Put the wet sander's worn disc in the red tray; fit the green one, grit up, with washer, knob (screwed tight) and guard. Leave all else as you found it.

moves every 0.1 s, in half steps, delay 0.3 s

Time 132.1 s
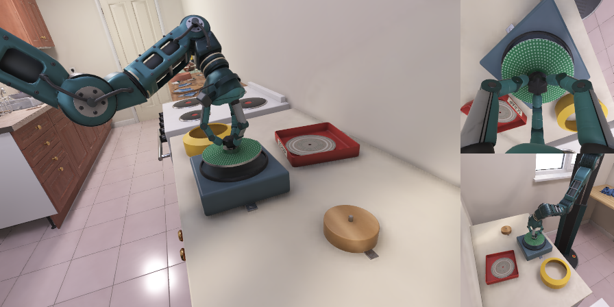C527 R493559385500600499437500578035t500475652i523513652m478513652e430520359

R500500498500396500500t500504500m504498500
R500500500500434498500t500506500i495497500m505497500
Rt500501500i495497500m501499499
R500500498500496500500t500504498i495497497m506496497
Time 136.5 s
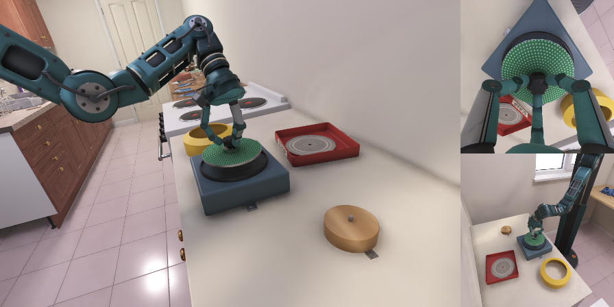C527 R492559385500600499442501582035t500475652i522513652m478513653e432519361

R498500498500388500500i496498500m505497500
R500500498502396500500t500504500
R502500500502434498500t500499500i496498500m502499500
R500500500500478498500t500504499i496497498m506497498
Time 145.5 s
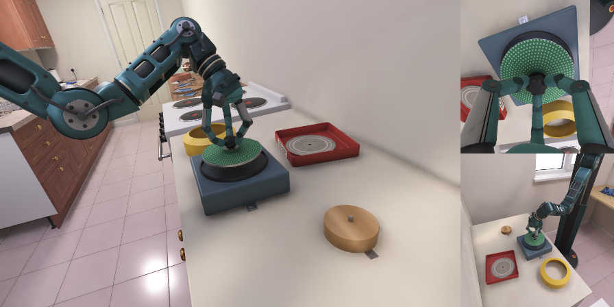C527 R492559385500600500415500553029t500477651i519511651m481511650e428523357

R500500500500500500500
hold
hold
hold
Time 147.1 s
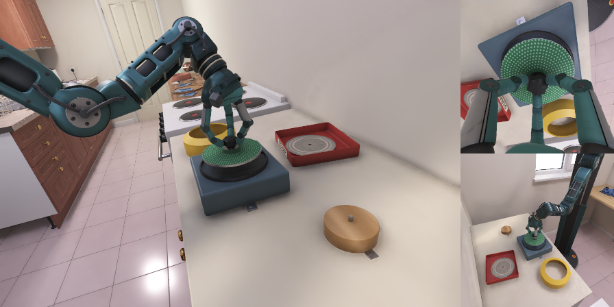C527 R492559385500600500418500558037t500472652i523513651m477513651e428523357

R498476500t500489500i509505500m491505501
R498466504500494500500t500485500i513507500m487508501
R497468510500482500500t500483500i515509500m484509500
R493478520500472502500t500482500i516509500m483510500
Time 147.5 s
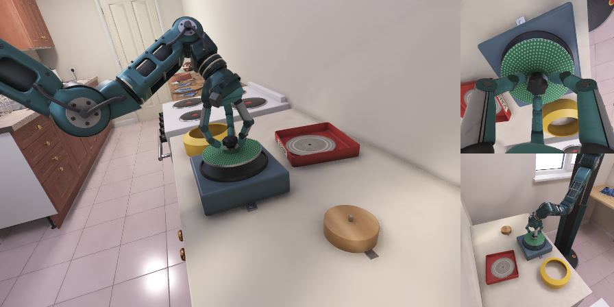C527 R492559385500600500418500558050t500467652i529517652m471517652e428523357

R488486535500468502500t500482500i517510500m483510500
R484492545500468500500t500482500i517510500m483510500
R481498549500472500500t500482500i517510500m484509500
R481500551500474500500t500482500i516509500m484509500
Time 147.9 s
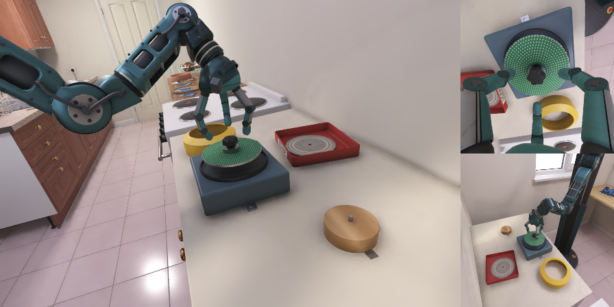C527 R492552387500600500412500548088t500447653i545526653m455526653e429522359

R481500553500476500500t500485499i515509498m484509498
R483502551500478500500t500484495i515509494m485509494
R483502551502478500500t500486492i515509490m485509490
R481502551502478500500t500482488i516509488m484509488
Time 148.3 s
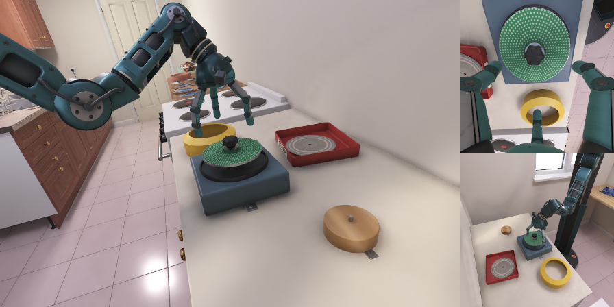C527 R488551398500600500404500527136t500424653i566538653m434538653e427521362

R481504551500478500500t500483487i516509489m484509489
R481504549500478500500t500489491
R483504549502478500500t500494494
R483506551502478500500
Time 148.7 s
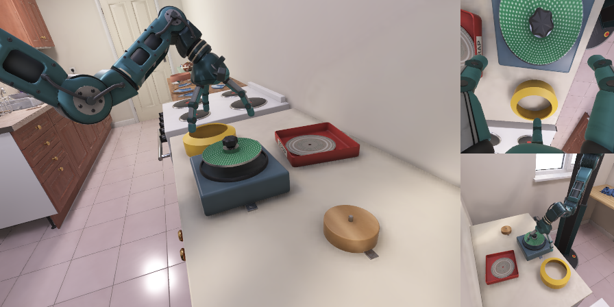C527 R484552409500600500401500511148t500404645i584548645m416548645e425520367

R483508551500478500500
R481508551500478500500t500499500
R481510549502478500500
R481514549502478500500
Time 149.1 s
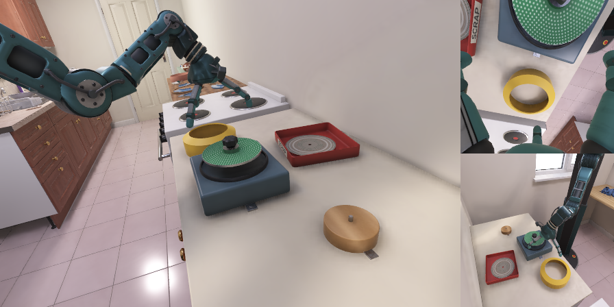C527 R480553420500600500400500494148t500393635i595555638m405555638e424518371

R484516547500480498500
R484518547500478500500
R484522545502478500500
R486526543502476500500
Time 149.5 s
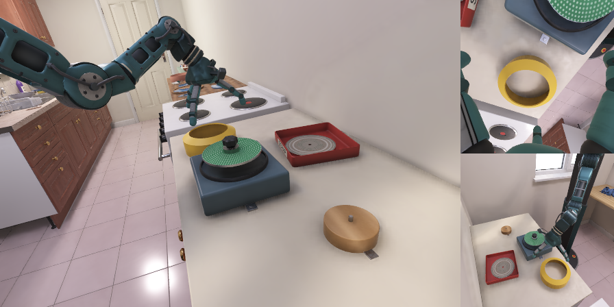C527 R476555431500600500403499477148t500392635i595555638m405555638e423515375

R486532539502474500500
R488534533500470500500
R491538528500468500500
R493538518502466500500
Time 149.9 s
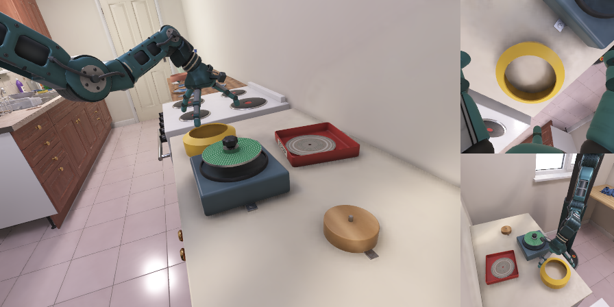C527 R473560441500600500408499461148t500392635i595555638m405555638e422512379

R497532510502464500500
R500524502502470498500
hold
hold
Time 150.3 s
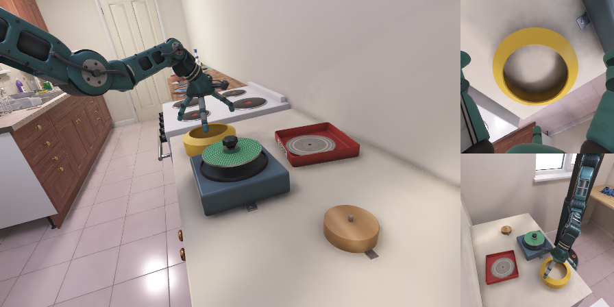C527 R471568447500600499420499440148t500392635i595555638m405555638e422510381

hold
R500500500
R500506502
R502520502
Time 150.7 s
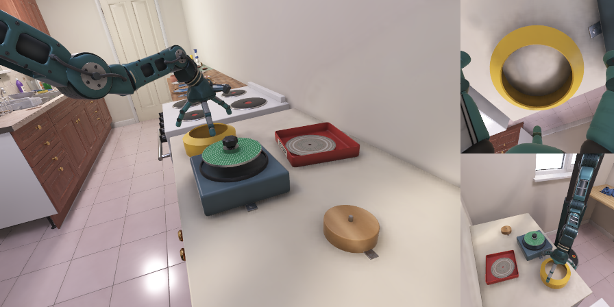C527 R471571448500600500429500430148t500392635i595555638m405555638e422511380

R502530502
R500538500
R500538500t500505505i495497503m505497503
R500530500
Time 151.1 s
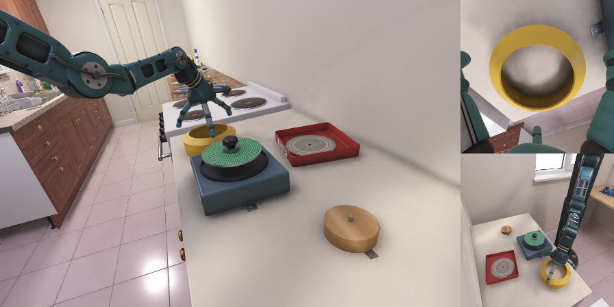C527 R471573448500600500429500430148t500392635i595555638m405555638e422511380

R500518500t500505505m504498502
Rt500506504i496498502m503498501
R500502500t500506504m498501499
Rt500502501i501501499
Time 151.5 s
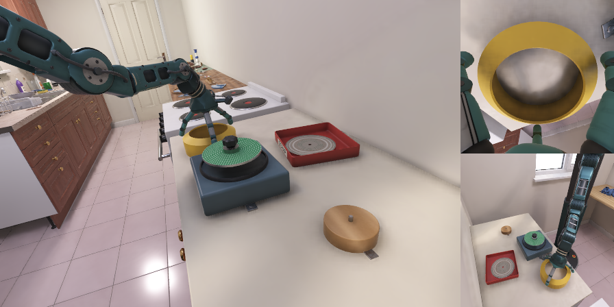C527 R471581448500600500429500430148t500395639i591553640m409553640e423509381

Rt500504502i496498503m505497504
Rt500508504i489494507m512493508
Rt500512505i482490509m518490509
Ri483490509m516491508
hold
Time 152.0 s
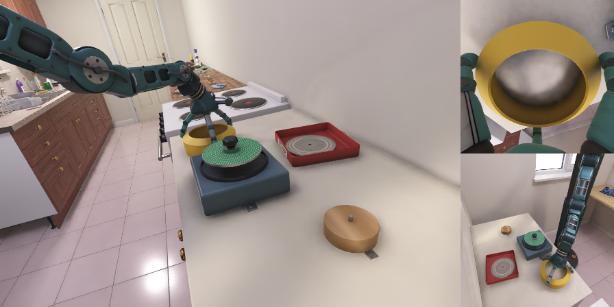C527 R471582448500600500429501430148t500400642i590552640m410552641e423509382

R500494500m514492508
R500476500500504502500
R502450498500508500500
R504424492500514500500
R505408482500516500500
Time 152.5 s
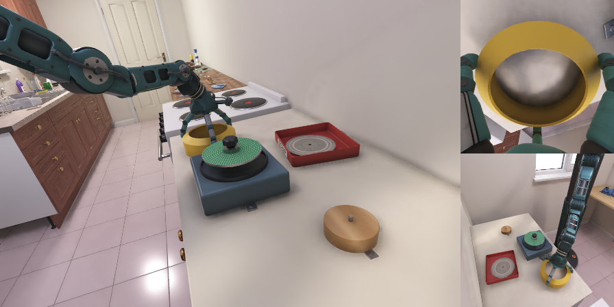C527 R471581448500600500428500430148t500401642i588551641m411551641e423509381

R510400466500518500500
R517404451500518500500
R523416433500518500500
R528432419498518502500
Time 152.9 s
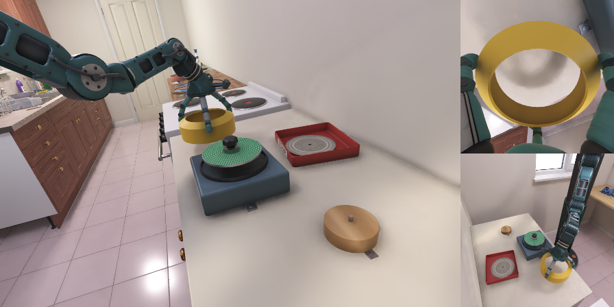C527 R472564445500600500421500438148t500401642i588551641m411551641e422512379

R533446408498518502500
R535460402498516500500
R537472398498516500500
R537484396498518500500
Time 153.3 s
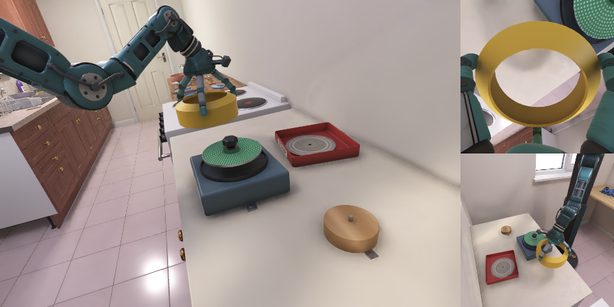C527 R477547430500600501414500450148t500401642i588551641m411551641e424515374

R538492394498518502500
R535504398498518502500t501510505m515493508
R533518404500518500500t501510505m515493508
R528534417500518500500t501510505m515493508
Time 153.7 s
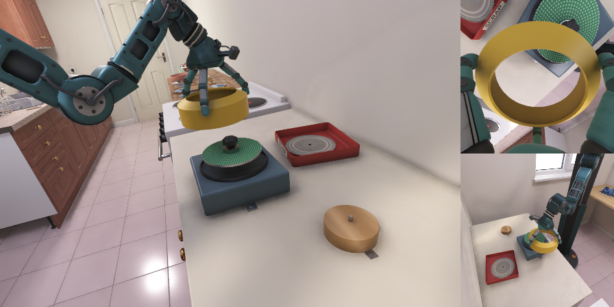C527 R485542408500600500408500461148t500401642i588551641m411551641e427520364

R521548441498516500500t501510505m515493508
R512560465498516500500t501510505m515493508
R505564482498512500500t501510505m515493508
R500556496500508498500t501510505i484490509m515493508
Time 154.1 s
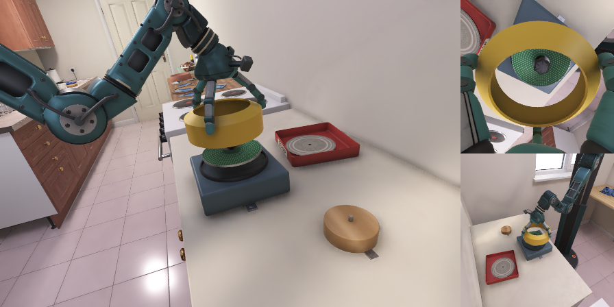C527 R491548388500600501403500474148t500401642i588551641m411551641e428525354

R500542500500504498500t501510505m515493508
R500526500t501510504m515493508
R500510500t501510504i484490509m515494508
Rt501510505i484490509m515494508
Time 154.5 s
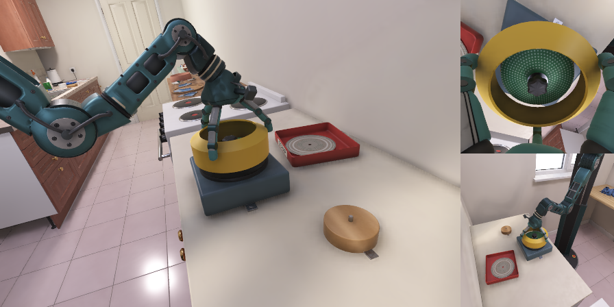C527 R492560385500600500402500482148t500401643i588551641m411551641e424528349

Rt501510505i484490509m515494508
Rt501510505i484490509m515494508
Rt501510505i484490509m515494508
R500502500t502510505i484490509m515494508
R500506500t502510505i484490509m515494508
R500508500t502510505i484490509m515494508
